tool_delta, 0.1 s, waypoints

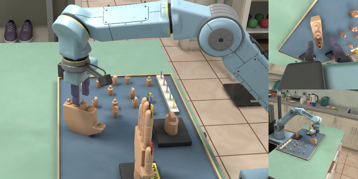R -119 567 901, 0 100 -1, 39 1 92, 40. Camera 688, 2 51 86, 100 -5 0

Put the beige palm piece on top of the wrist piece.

R500500526500500500500
